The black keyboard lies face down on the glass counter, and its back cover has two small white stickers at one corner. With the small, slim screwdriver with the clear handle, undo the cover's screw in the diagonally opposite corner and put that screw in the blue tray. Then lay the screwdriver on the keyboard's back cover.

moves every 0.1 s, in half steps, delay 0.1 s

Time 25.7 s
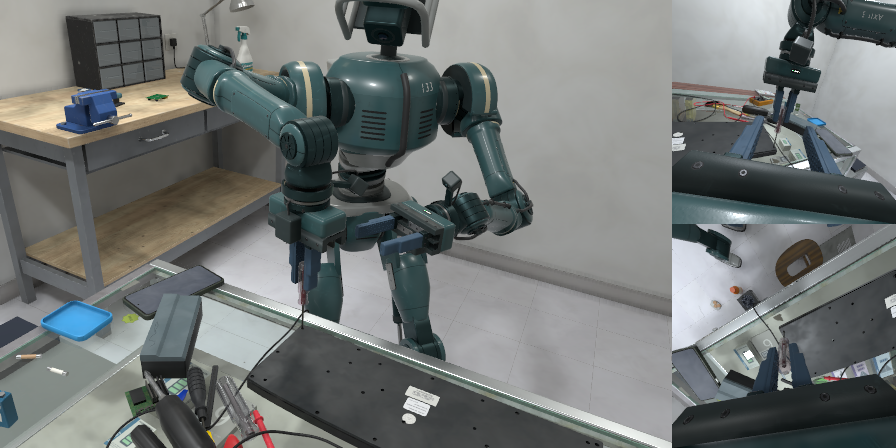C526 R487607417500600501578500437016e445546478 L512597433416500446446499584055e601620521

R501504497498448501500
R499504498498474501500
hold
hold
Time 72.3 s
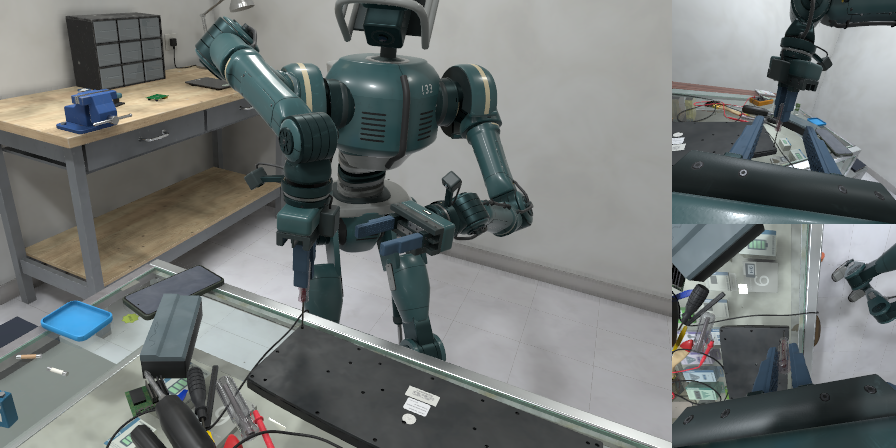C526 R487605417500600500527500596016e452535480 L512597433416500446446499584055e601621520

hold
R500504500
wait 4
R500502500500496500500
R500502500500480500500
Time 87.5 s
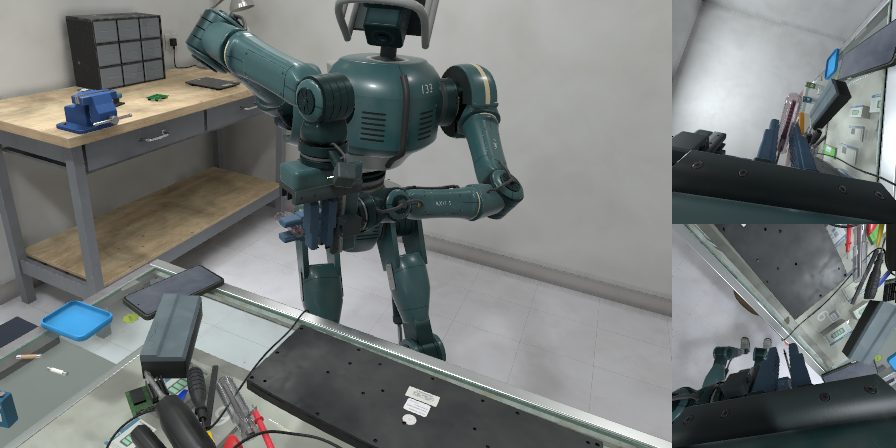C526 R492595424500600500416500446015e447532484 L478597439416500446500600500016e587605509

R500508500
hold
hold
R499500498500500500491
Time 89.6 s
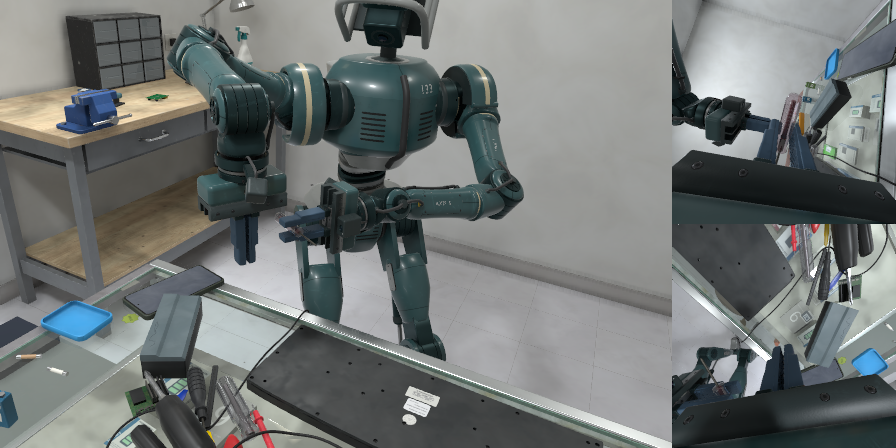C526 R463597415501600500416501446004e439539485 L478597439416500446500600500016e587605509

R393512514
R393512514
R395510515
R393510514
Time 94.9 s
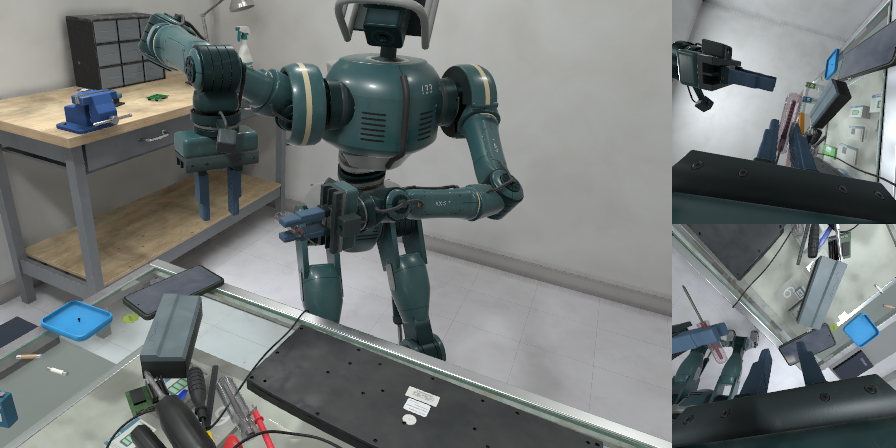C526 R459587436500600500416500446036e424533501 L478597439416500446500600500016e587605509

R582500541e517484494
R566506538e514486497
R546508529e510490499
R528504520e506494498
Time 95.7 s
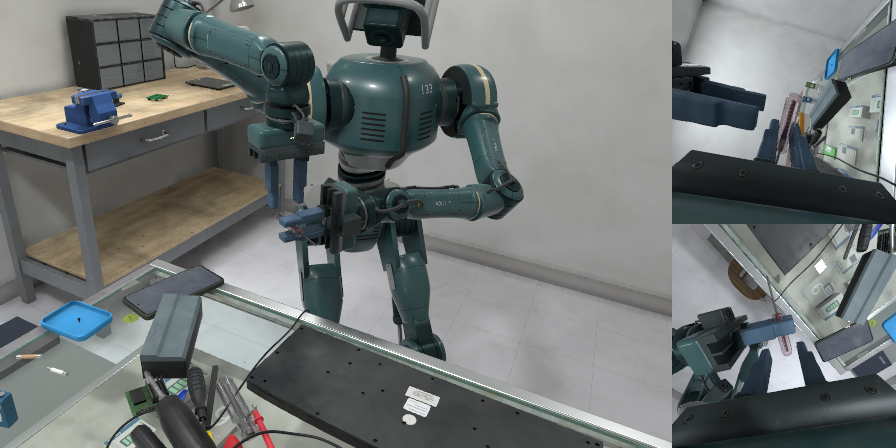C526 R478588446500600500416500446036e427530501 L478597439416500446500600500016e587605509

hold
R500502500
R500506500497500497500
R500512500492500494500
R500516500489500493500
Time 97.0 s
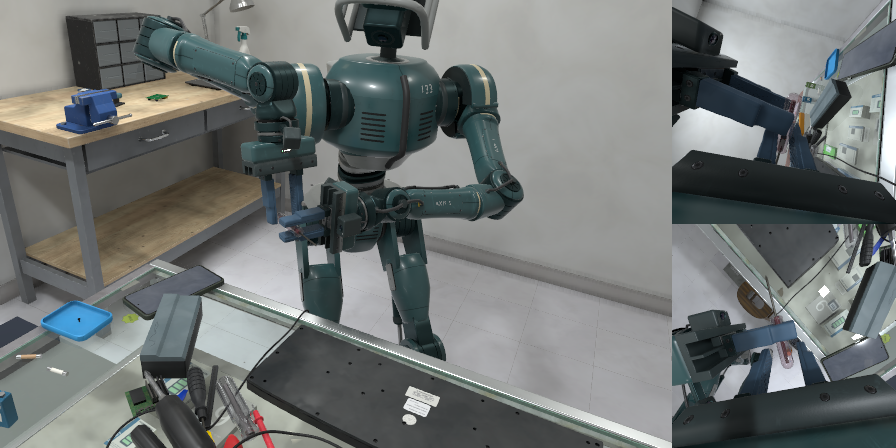C526 R478596446511598483416500446036e417538506 L478597439416500446500600500016e587605509

R500500500500500500464
hold
hold
hold
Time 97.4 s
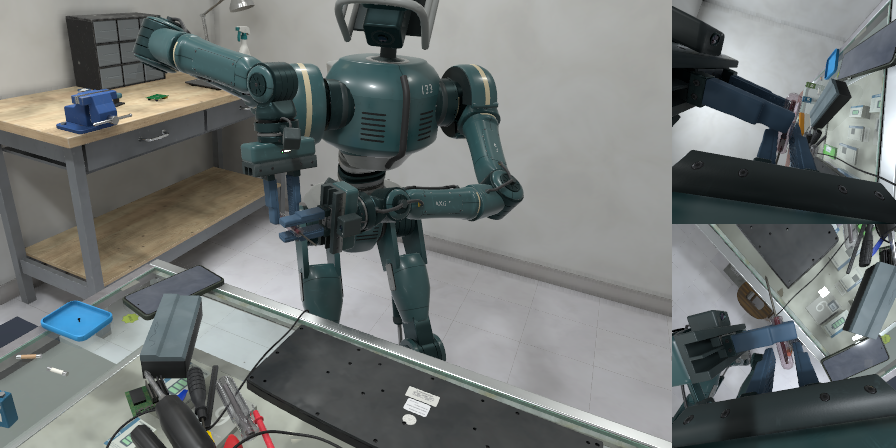C526 R478596446511598483416500446021e417538506 L478597439416500446500600500016e587605509

hold
hold
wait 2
L500500500500500500524
hold
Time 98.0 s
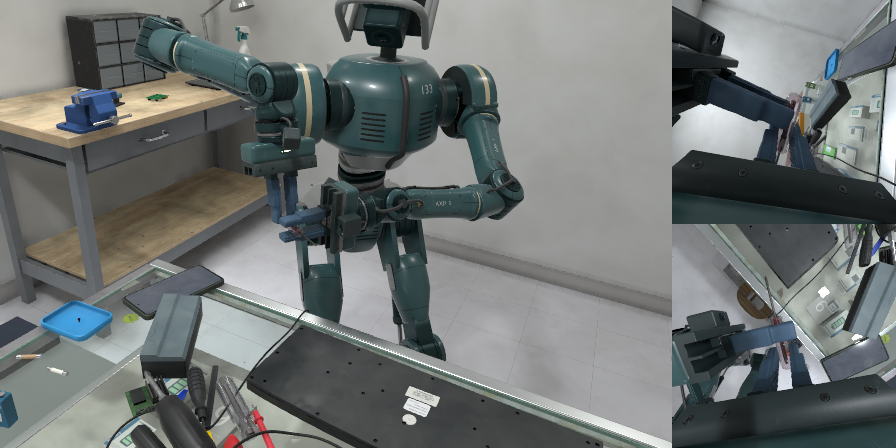C526 R478596446511598483416500446016e417538506 L478597439416500446500600500016e587605509

hold
hold
hold
hold
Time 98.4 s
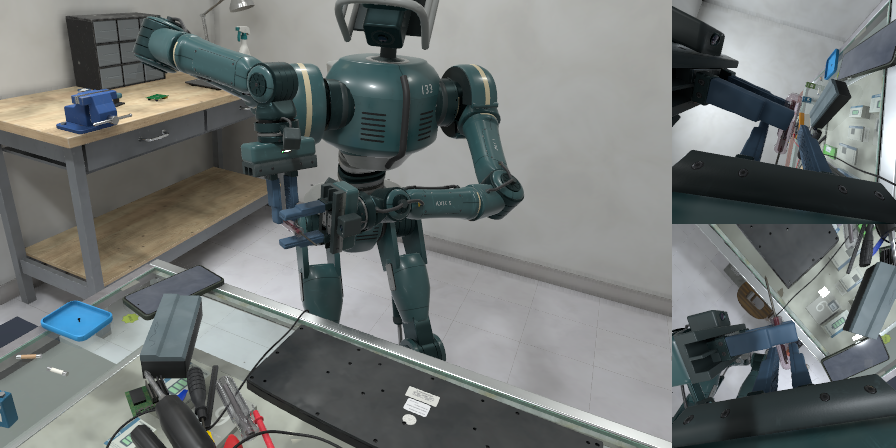C526 R478596446511598483416500446016e417538506 L478597439416500446500600500040e587605509

L505500502
L513500508
R495500498 L529500517
R487500492 L544500529
R483504481 L560500539
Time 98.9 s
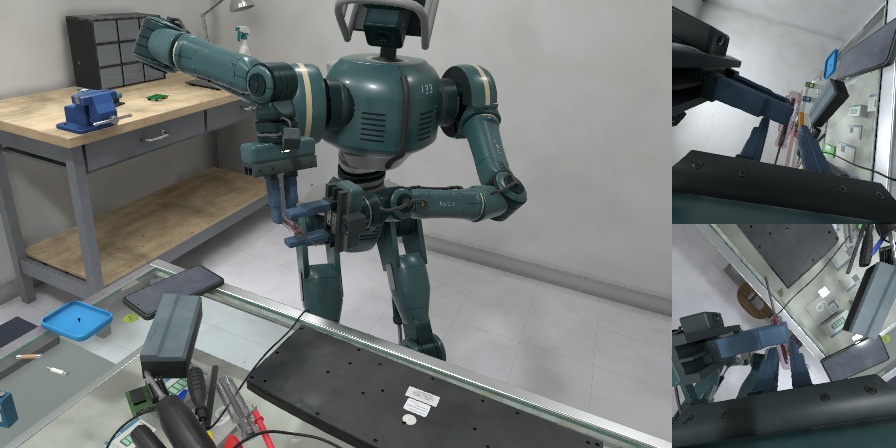C526 R478596446511598483416500446016e417538506 L481597441416500446500600500040e591607510

R486510465500496500500 L575500546e580524529
R499520448500494500500 L578500549e583518533
R521532431500490500500 L570500544e572514532
R536542420498486501500 L552500535e554508528
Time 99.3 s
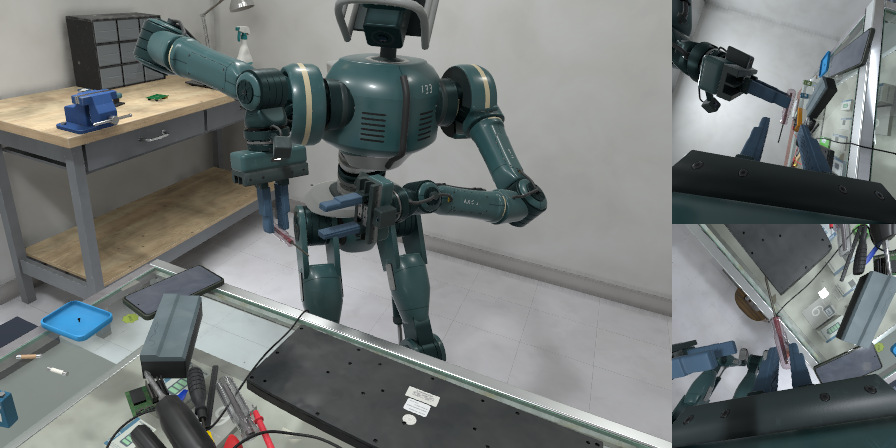C526 R475598439512598484417500444016e419539503 L495597450416500445500600500040e606612516

R541546416497486499500 L536500524e538502519
R541544418499486498500 L519500512
R541544416499486498500
R543544415497486499500
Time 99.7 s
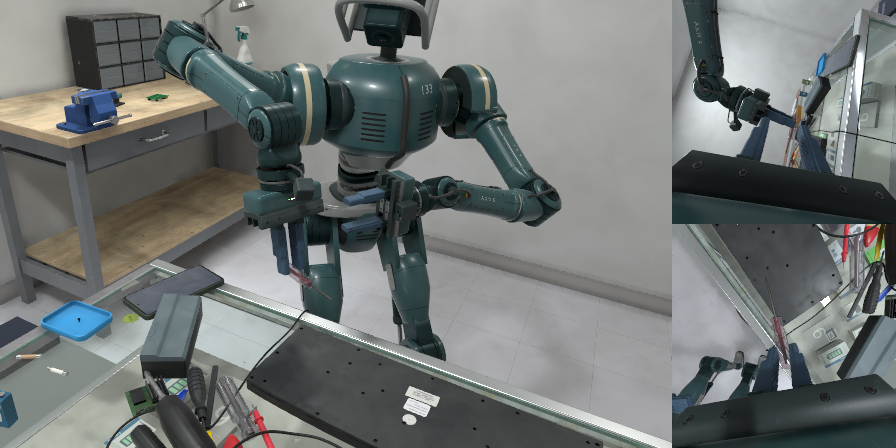C526 R483607422513598485423500436016e433538489 L504597456416500445500600501040e615614520

R541546418497486499500
R535546431497488499500
R524550452500492500500
R514546472500496500500
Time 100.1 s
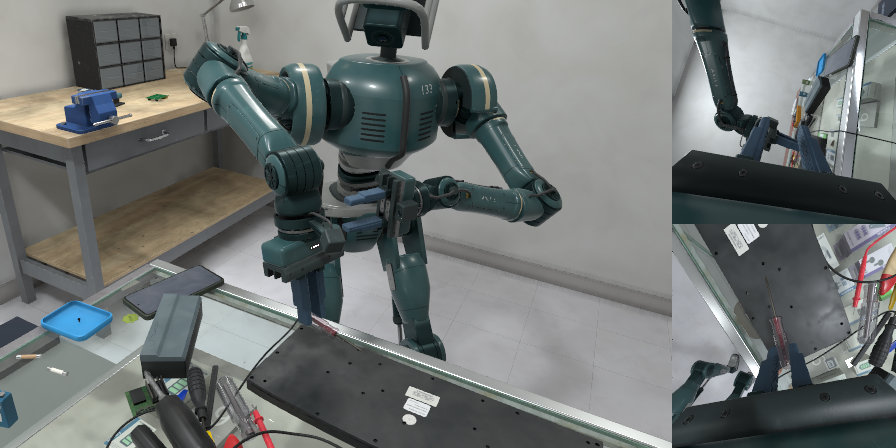C526 R492616405515598486430501428016e448546477 L504597456416500446500600501040e615614520

R504538488
R501526497e507506495 L501500502
R498520501e506496500
R498512501e506494500
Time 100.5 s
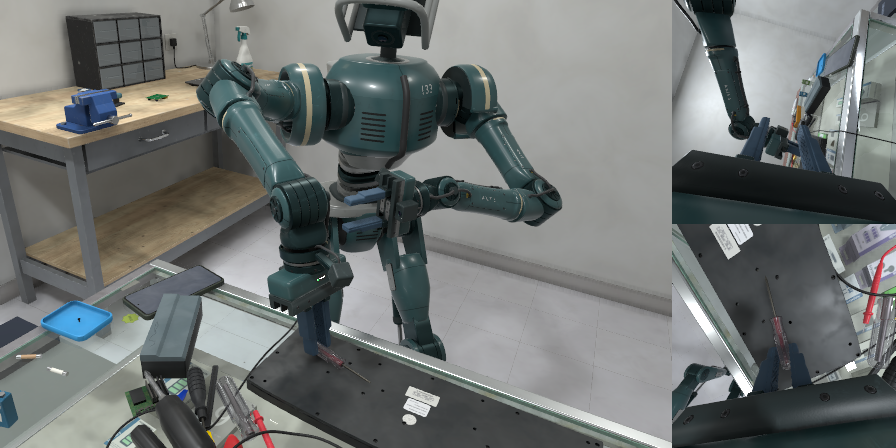C526 R494625401515598486432500427016e453550473 L504597456416500446500600500040e615614520

R498512501
hold
hold
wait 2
L501500496
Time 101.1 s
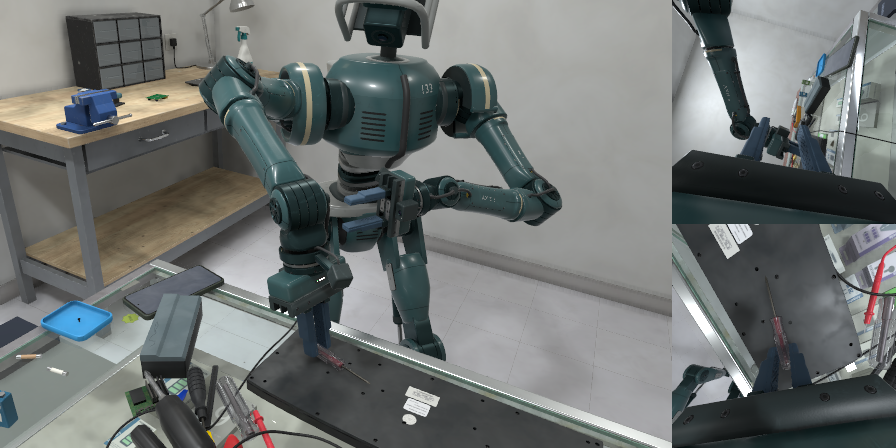C526 R494625401515598486432500427016e454549473 L504597456416500446500600500040e615614521

hold
L499502496
hold
hold
hold
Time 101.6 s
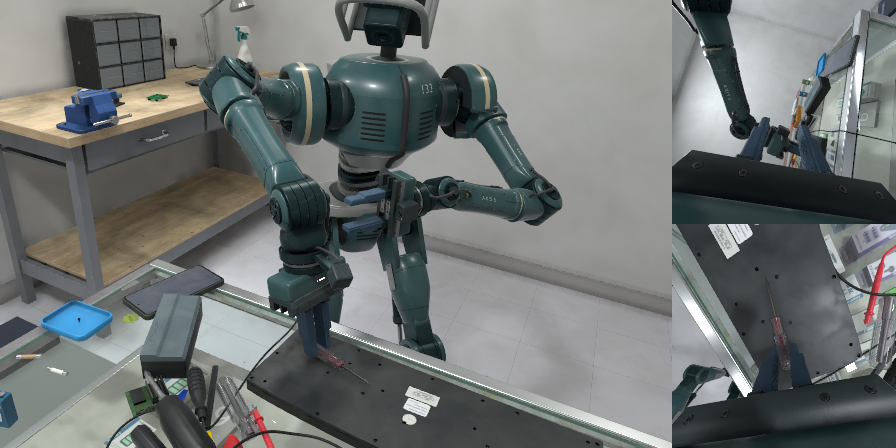C526 R494625401515598486432500427016e454549473 L504597456416500446500600500040e615613520

R499518503501498502529
R499520503
R501508502
R499484498
R498460501
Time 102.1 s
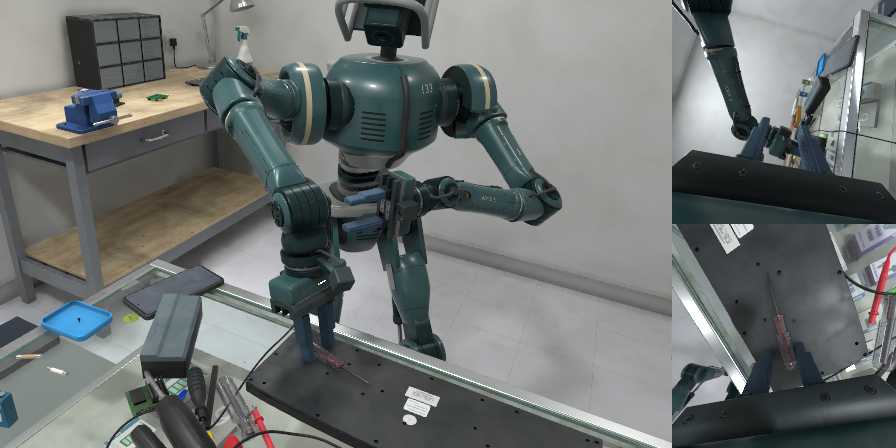C526 R494626402514598486432500426041e454549473 L504597456416500446500600500040e615613520

R499434509
R496418531
R492414551
R492422558
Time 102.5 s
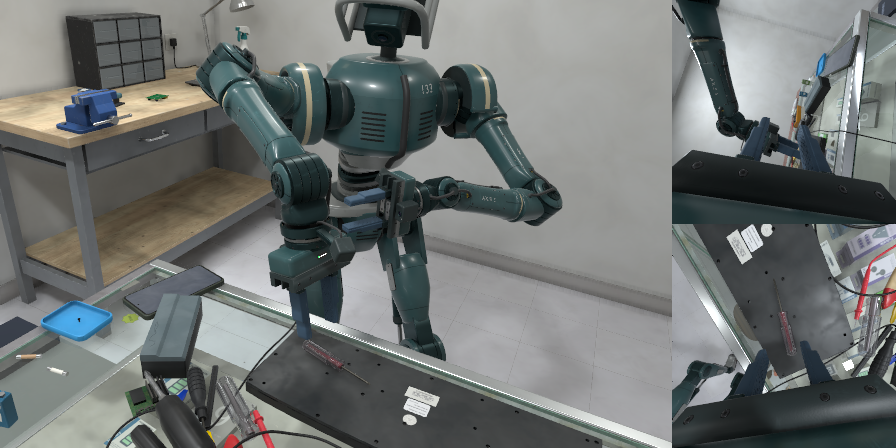C526 R493614404515598486432500427045e452543477 L504597456416500446500600500040e615613520

R494438551
R495458535
R498474524
R498488513
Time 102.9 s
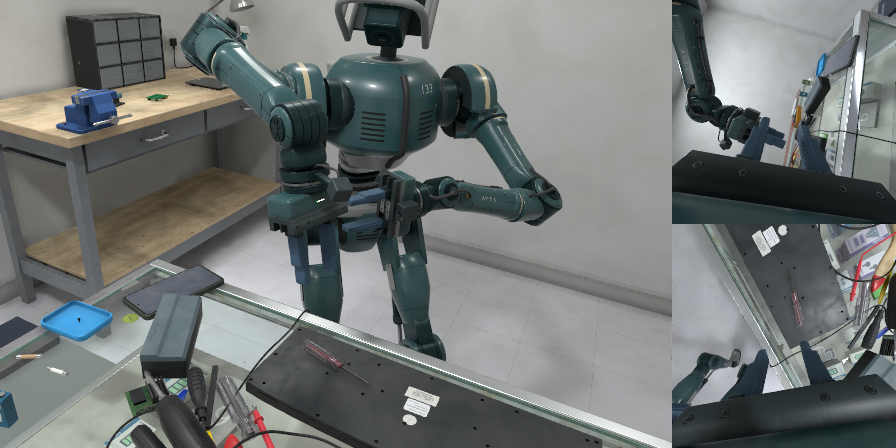C526 R492601415515598486432500427045e444533485 L504597456416500446500600500040e615613520

hold
hold
hold
hold
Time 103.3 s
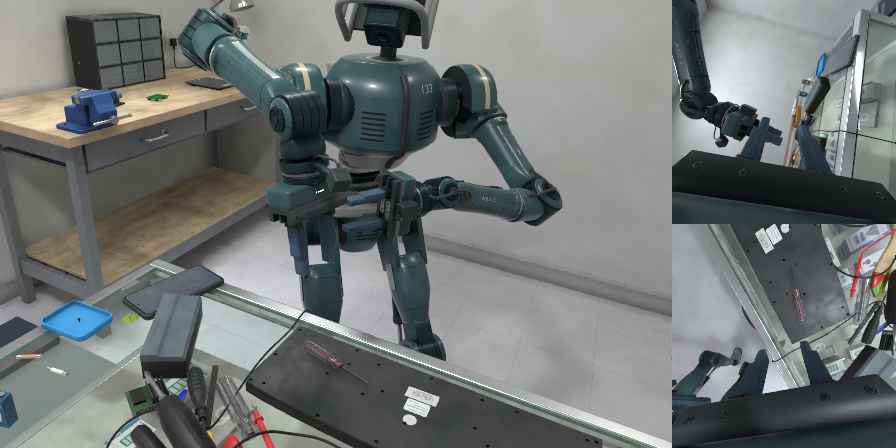C526 R492599417515598486432500427045e443532486 L504597456416500446500600500040e615613520

hold
hold
hold
hold
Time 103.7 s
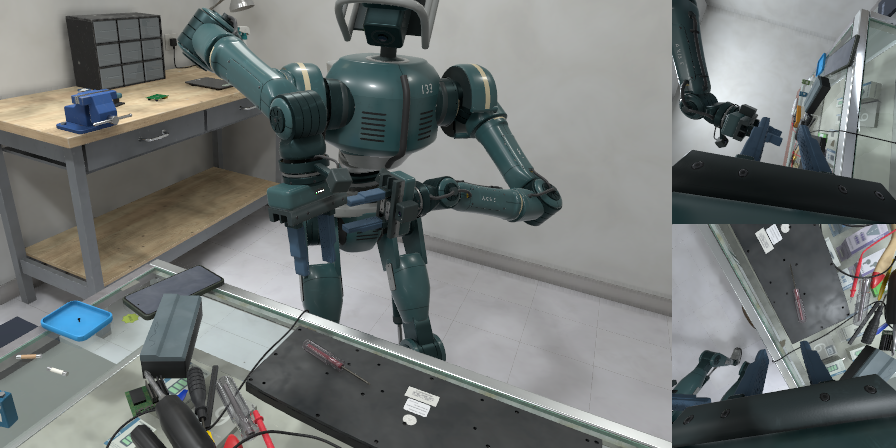C526 R492599416515598486432500427045e443532486 L504597456416500446500600500040e615613520

hold
hold
hold
hold
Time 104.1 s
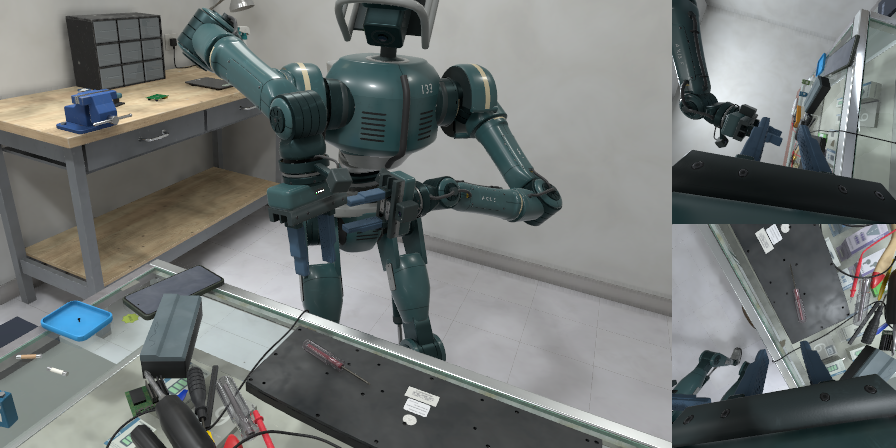C526 R492599416515598486432500427045e443532486 L504597456416500446500600500040e615613520

done
